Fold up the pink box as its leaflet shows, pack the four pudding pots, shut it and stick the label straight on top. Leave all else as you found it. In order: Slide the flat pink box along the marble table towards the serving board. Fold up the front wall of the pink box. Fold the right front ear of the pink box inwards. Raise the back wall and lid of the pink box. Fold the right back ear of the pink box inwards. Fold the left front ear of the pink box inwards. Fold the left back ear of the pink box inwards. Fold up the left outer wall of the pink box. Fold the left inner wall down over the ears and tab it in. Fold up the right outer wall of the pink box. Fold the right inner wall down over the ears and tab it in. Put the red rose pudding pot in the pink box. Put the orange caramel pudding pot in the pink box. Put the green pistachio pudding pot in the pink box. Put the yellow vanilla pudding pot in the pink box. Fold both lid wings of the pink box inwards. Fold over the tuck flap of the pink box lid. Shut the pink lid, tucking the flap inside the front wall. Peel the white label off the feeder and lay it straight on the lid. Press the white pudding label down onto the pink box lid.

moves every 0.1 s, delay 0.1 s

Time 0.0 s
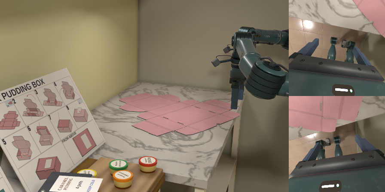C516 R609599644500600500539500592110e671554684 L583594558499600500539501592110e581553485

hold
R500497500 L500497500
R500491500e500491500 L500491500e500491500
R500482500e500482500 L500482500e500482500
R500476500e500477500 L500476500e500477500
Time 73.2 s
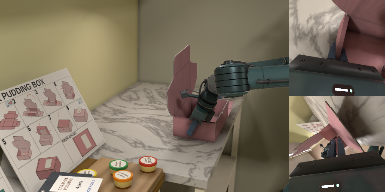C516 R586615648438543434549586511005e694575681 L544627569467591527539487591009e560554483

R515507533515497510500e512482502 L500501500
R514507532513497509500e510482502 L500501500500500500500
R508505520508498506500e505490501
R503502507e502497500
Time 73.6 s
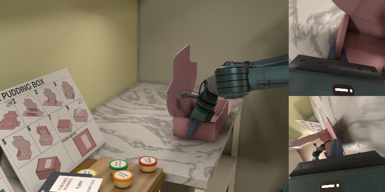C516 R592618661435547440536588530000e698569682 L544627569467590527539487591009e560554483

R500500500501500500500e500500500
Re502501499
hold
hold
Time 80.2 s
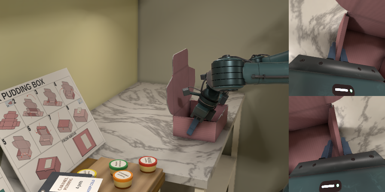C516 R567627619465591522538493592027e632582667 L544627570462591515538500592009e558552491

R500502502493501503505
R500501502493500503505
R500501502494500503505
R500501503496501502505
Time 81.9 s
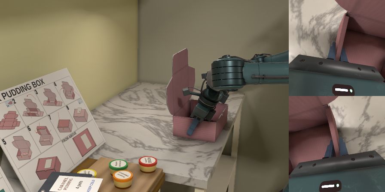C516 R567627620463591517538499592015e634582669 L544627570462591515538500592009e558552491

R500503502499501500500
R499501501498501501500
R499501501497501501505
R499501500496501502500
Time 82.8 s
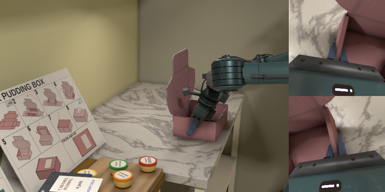C516 R567627620461591513539503592010e637583670 L544627570462591515538500592009e558552491

R498503503508499496500
R498504506512499495500
R498506507515500493515
R499508508515501493500
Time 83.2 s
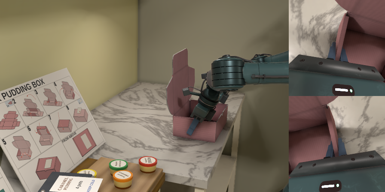C516 R567628621465591522537492593018e633582668 L544627570462591515538500593009e558552492

R499508505511501495500
R500506501
R500508501
R500509501
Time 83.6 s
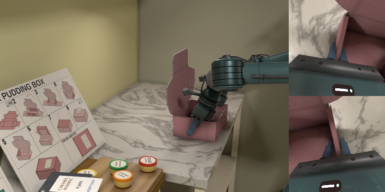C516 R567629622468590530537482591025e629582665 L544627570462591515538500593009e558552492

R500508501501501499494
hold
R500507501501500500500
hold
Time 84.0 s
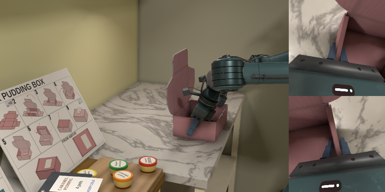C516 R567629622469590531537481591025e629582665 L544627570462591515538500593009e558552492

hold
R500507502502501500494
R500507501
R500507501502500500494
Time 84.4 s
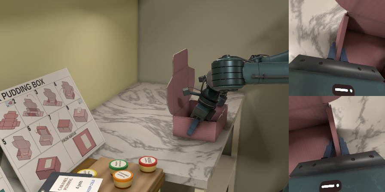C516 R567629622469590530537482591020e629582665 L544627570462591515538500593009e558552492

hold
R501507502503501500504
hold
R501507502504501499504
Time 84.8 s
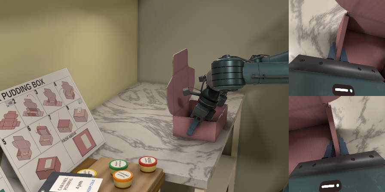C516 R567629622468591528537485592018e630582666 L544627570462591515538500593009e558552492

R501509502
R501512502
R501515502
R501518502
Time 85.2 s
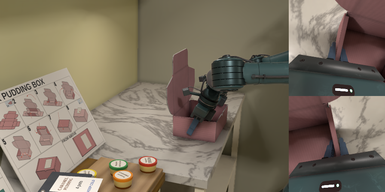C516 R567629622468591527537485592017e630582666 L544627570462591515538500592009e558552492

R501521502
R501524502
R501525502505501499510e497505495
R501525503505501499509
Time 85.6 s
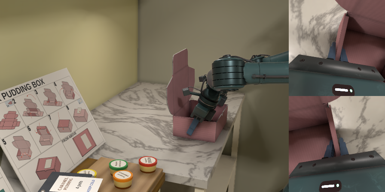C516 R567630622469591528537485592023e630582666 L544627570462591515538500592009e558552492

hold
hold
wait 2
R499514500499501502504 L500503500499501500521
R498506499496501504500 L500503500498501501500
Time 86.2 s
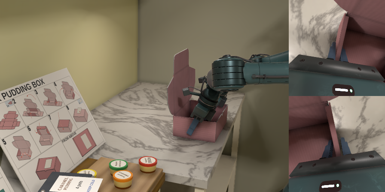C516 R567630622469591529537483591026e630582666 L544627570462591515538500592009e558552492

R497499497494500505500 L499501500497500501500
R497490497492500506500 L498495500498500501500
R498470499492500506500 L499480501501500500500
R501453499493500504500 L500466501503500499540
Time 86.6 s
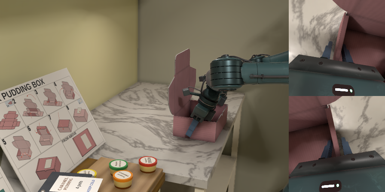C516 R566627622465592520538494592030e633581669 L544626569461591512538504592030e558550492

R508450506495501501500 L499457496502500499540
R518458515496503497500 L498457489501500499540
R529472526496505494500e523481519 L496467474500499498500e509481470
R537484533495507492500 L494480460499499497500
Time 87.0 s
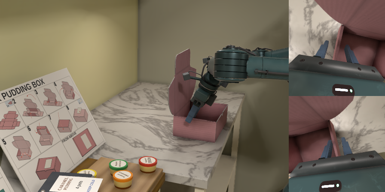C516 R571608626466593514541501591030e639573675 L543608566463592515538500592062e560542483

R541489537495508491500 L489489453499498498500
R542491537495507491500 L484494453499497498500
R542491537495507491500 L477499456499495498500
R542491536494508491500 L471502459499493499500e515503471
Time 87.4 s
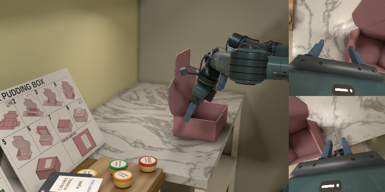C516 R588602642480597510551502586030e658567684 L538603546465593513535500594079e568542465

R542491536494508491500 L466505462499492500500e512503479
R542491537495507491500 L463506466500492500500e509504485
R541490537495507491500 L462508467500491500500
R538490533495507491500 L464507469500492500500
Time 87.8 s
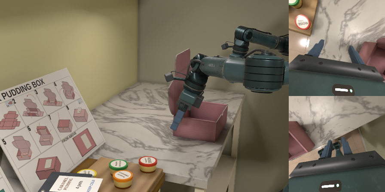C516 R606598658493600504560501580030e679559687 L524605530465593509524500597079e572544457

R524494521 L478504481500495501500
R508498507499502498500 L492501494
R500501501
R499501500
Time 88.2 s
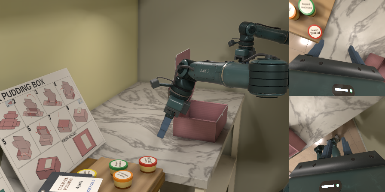C516 R614596665500600500565500576030e685556687 L516607523464593506517500598079e573545456

hold
B500504500
B501511500
B503520500
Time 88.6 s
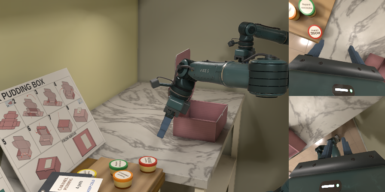C516 R614596665500600500565500576030e684556685 L516607523464593506517500598079e572545454

B504526500
B504530500
B504532500
B505531500
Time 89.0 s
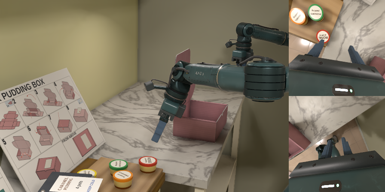C516 R608596654500600500565500576030e678556674 L510607512464593506517500598079e566545443

B504527500
B503521500
B502514500
hold
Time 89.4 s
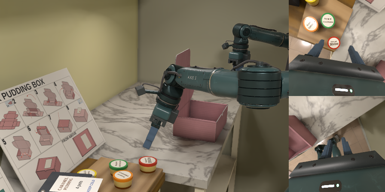C516 R603596645500600500565500576030e673556665 L505607502464593506517500598079e562545435

hold
hold
hold
hold
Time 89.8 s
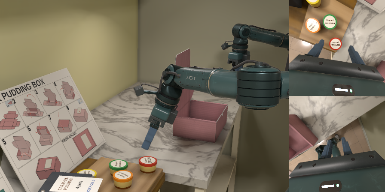C516 R603596644500600500565500576030e673556665 L505607502464593506517500598079e562545435

hold
hold
L499518500
L498535500500500499500
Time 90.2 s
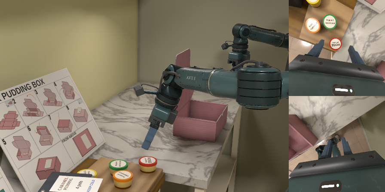C516 R603596644500600500565500576030e673556665 L505609502464593506517500598079e561546435

L499537501
L500529501
L500524500
L500520500
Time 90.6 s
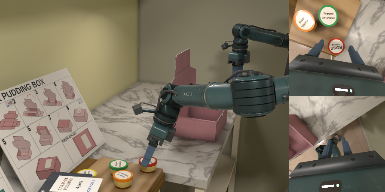C516 R603596644500600500565500576030e673556665 L504623502465593506517500598079e560551437

L500512500
hold
L500500500
L500500500500500500497
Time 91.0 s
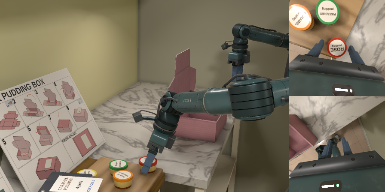C516 R603596644500600500565500576030e673556665 L504626502465593506517500598079e559552437

hold
L500500500500500500497
hold
L500500500500500500497
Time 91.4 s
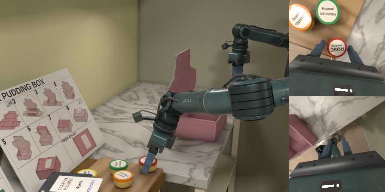C516 R603596644500600500565500576030e673556665 L504626502465593506517500598073e559552437

hold
L500500500500500500497
hold
L500500500500500500497
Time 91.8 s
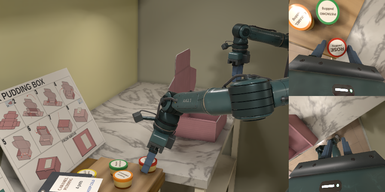C516 R603596644500600500565500576030e673556665 L504627502465593506517500598067e559552437

hold
L500500500500500500497
hold
L500500500500500500497
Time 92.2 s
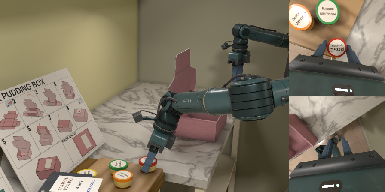C516 R603596644500600500565500576030e673556665 L504627502465593506517500598061e559552437

hold
L500500500500500500497
hold
L500500500500500500497
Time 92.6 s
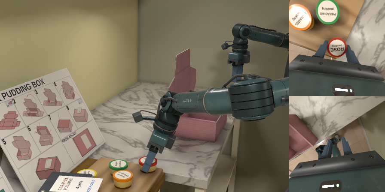C516 R603596644500600500565500576030e673556665 L504627502465593506517500598054e559552437

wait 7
L500496500
L500481500e502490498
L500464501e503485496
L503457504500501500500e504485495
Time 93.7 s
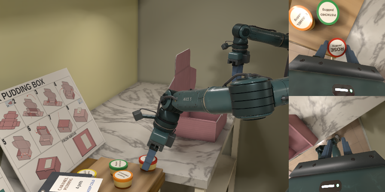C516 R603596644500600500565500576030e673556665 L504621502465593506517500598054e560548436

L508459509e502486499
L519470520500503500500e498488505
L530482533500505500500e493491512
L535491539500505500500e489493519
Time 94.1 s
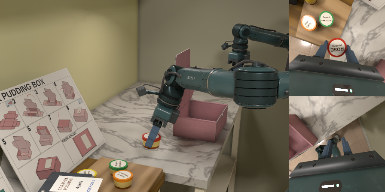C516 R603596644500600500565500576030e673557665 L510606509465593508521500598054e559543438

L535494540500505500500e487494524
L536495540500506500500e487494526
L536496540500506500500e487492531
L534496542500506500500e486494537
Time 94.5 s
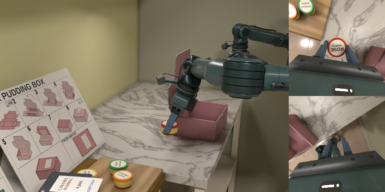C516 R603596644500600500565500576030e673557665 L525603526465593511529500596054e553540449

L532496543500505499500e487495540
L529497546500506499500e488497544
L525498548500506500500e491496549
L522500550500506500500e493497549
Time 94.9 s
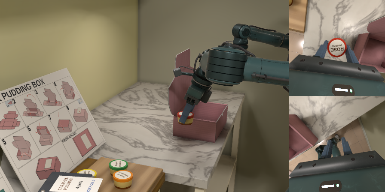C516 R603596644500600500565500576030e673556665 L538602546467593513537500593054e548538468

L518501551500506500500e497499551
L515502552501505500500e500502550
L513502552501505500500e503505548
L510502552501506500500e507505549
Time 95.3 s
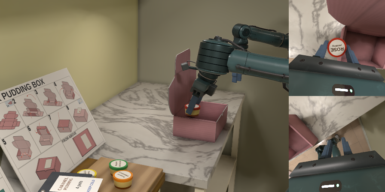C516 R603596644500600500565500576030e673556665 L545602568468593516544500590054e547539490

L510503553500506500500e510505547
L510503554500506500500e514506549
L510503553501506500500e516509546
L509503553501506500500e520508546
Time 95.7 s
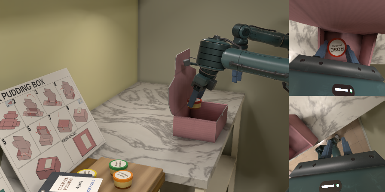C516 R603596644500600500565500576030e673556665 L549604591469594518551501586054e553542511

L508502549501505500500
L505501531
L501500510500502500500
L498500500
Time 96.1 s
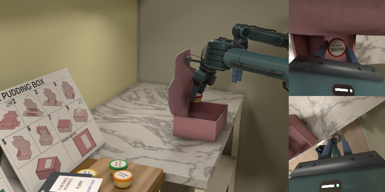C516 R603596644500600500565500576030e673556665 L551605608471593520556500583054e559544524

L499500499
hold
hold
hold
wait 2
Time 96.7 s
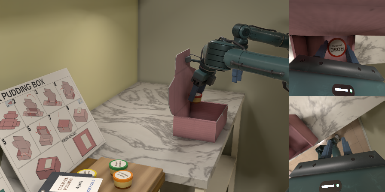C516 R603596644500600500565500576030e673556665 L551605608471594520557500582054e559544523

L500514500
L500529500500499501500
L501537501
L501535501
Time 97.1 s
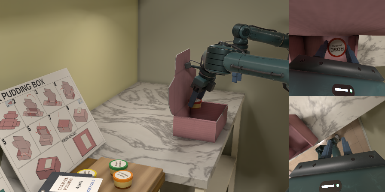C516 R603596644500600500565500576030e673556665 L551615608470593520556501583054e559550524

L501531500e502515502
L501526500e502512501
L501520501e502511501
L500515500500500500515e502507502
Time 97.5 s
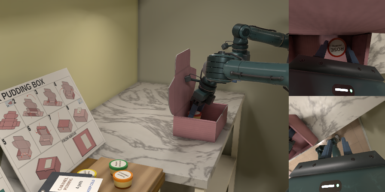C516 R603596644500600500565500576030e673557665 L552627608470593520556501583054e560556526

L500507500
L500502500
hold
hold
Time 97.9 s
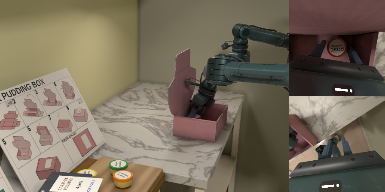C516 R603596644500600500565500576030e673556665 L551629608470593520556501583069e560557526

hold
L500496500
L500478500
L500459499500500500510
L499450495
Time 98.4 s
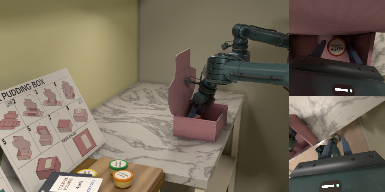C516 R603596644500600500565500576030e673556665 L551622608470593520556500583069e559552525

L498453488500499499500e491472484
L494466473e486474474
L492480459500498500500e481483462
L491491450e480490455
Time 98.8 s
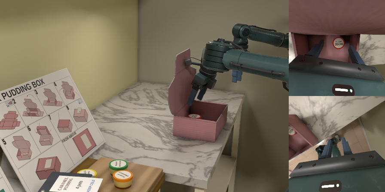C516 R603596644500600500565500576030e673557665 L550605600470593520555500583079e554542514

L491496448500497500500e482493452
L491499448499497500500e486495453
L490499448499497500500e489496451
L490500448e493495451
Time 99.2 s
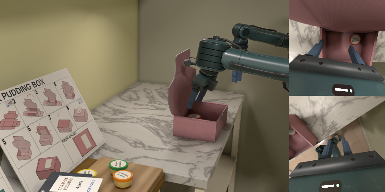C516 R603596644500600500565500576030e673556665 L547603578469593519552500585079e548540493

L489500448500498500500
L487500449500498500500
L484500450
L481500452499499500500
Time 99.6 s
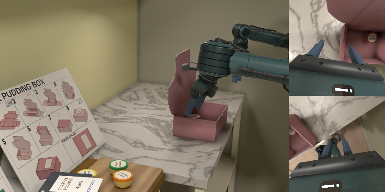C516 R603596644500600500565500576030e673557665 L542602556469593519550499587079e548539470

L478501454e510500452
L474502455
L471502457
L469503459500501499500
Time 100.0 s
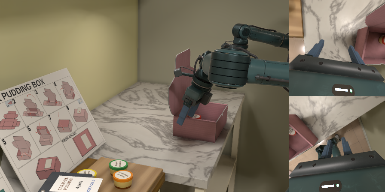C516 R603596644500600500565500576030e673556665 L533603535468593518549500587079e553541449

L467503460500502499500
L466503460
L466503461499501501500e515502476
L466503461500502501500
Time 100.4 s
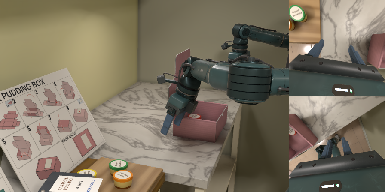C516 R603596644500600500565500576030e673557665 L519604518470593519551499586079e561544436

L466502461500502500500
L466503461
L466503461500502500500
L466503461
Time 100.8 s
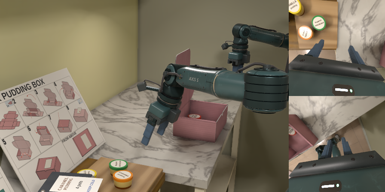C516 R603596644500600500565500576030e673557665 L505605500470593519553500585079e566546429

L466503461500502501500
L466503462e501499499
L468503464500501500500
L480501478
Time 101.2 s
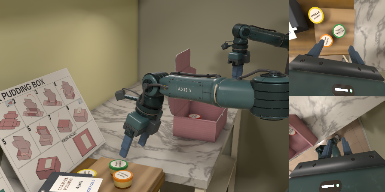C516 R603596644500600500565500576030e673557665 L491607483470593520555500583079e567547428

hold
hold
hold
L500500500
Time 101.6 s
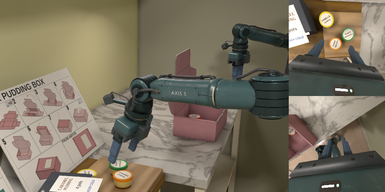C516 R603596644500600500565500576030e673557665 L488607479471593520556499583079e566547428

hold
L500510500
L500527500
L500535500
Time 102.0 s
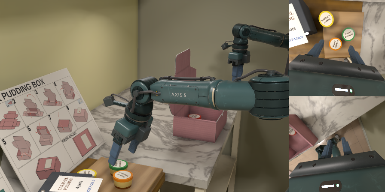C516 R603596644500600500565500576030e673557665 L488612479470593520556500583079e566549429

L500531500
L500525500
L500522500
L500517500
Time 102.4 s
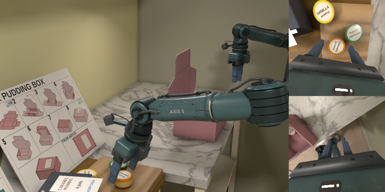C516 R603596644500600500565500576030e673557665 L487624479470593520556500583079e565553430

hold
hold
hold
L500500500500500500497
